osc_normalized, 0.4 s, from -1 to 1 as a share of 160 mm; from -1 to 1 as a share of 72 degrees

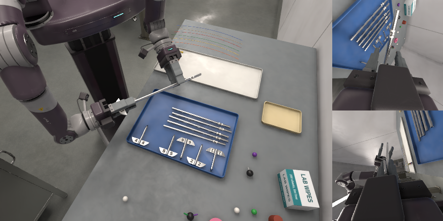R 432 -56 169, 11 99 0, -7 1 -100, 9. L 448 127 172, 83 -12 -54, 54 -5 84, 46. Base. Camera 829 -187 717, -46 32 -83, 57 82 0

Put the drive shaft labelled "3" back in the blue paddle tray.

[0.000, 0.000, 0.000, 0.000, 0.000, 0.000, 0.99, -0.007, -0.227, 0.008, 0.024, 0.346, -0.013, 0.02, 0.000, 0.000, 0.000]
